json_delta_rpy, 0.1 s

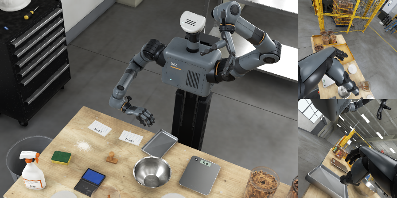R 307 -123 1013, 8 68 -73, 8 73 68, 50, tips 16 13 123, 27 80 125, 6 80 125, -16 80 121. L 463 220 1676, 65 -43 -63, -21 -89 40, 96, tips 17 13 122, 29 -106 123, 6 -107 125, -18 -107 121. Camera 1728 506 2653, -67 -30 -68, -44 90 4

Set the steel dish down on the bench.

{"right": {"position": {"x": -1.5, "y": -4.8, "z": 7.5}, "rotation": {"roll": 1.5, "pitch": -0.2, "yaw": 0.0}}}
